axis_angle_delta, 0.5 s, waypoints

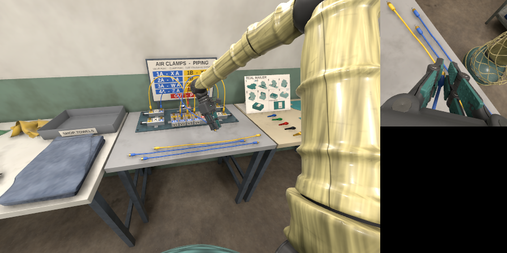R 647 -346 110, -47 -28 -84, -53 85 1, 13. Base. Head -18 34. Camera 134 -29 509, 78 -26 -57, -32 -95 0

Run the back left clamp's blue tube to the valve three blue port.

position: -0.2 -0.4 5.7; rotation: 0.51 -0.86 -0.04 34.8; gripper: 0.0
base: 0.0 0.0 0.0
